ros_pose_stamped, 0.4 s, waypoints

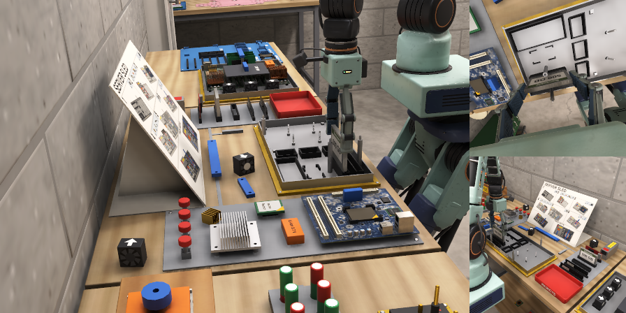R 333 289 82, 1 1 -100, -1 -100 -1, 99. Base. Camera 638 1328 511, -7 -91 -40, -99 10 -6
pose: {position: {x: 0.3331, y: 0.2887, z: 0.0819}, orientation: {x: -1.000, y: 0.003, z: -0.003, w: 0.005}}
gripper: {position: 0.0989}
base: {forward: 0.0000, left: 0.0000, turn_left: 0.000}

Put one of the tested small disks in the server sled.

pose: {position: {x: 0.3325, y: 0.2888, z: 0.0694}, orientation: {x: -1.000, y: 0.003, z: 0.000, w: -0.002}}
gripper: {position: 0.0910}
base: {forward: 0.0002, left: -0.0003, turn_left: 0.000}
